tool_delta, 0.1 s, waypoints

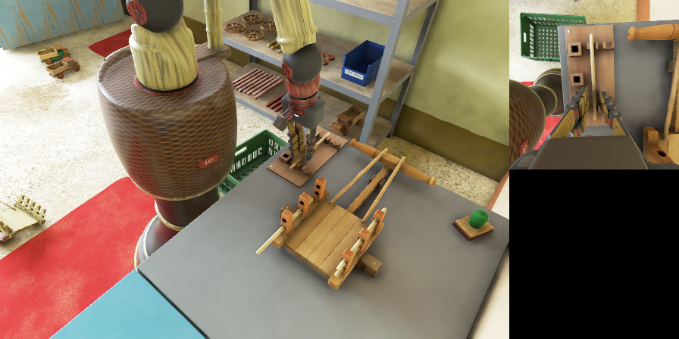R 131 642 712, 11 99 13, 76 0 -66, 25. Base. Camera 689, 0 71 71, 100 0 0

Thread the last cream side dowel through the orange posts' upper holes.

R497499515500500500500 B500500500
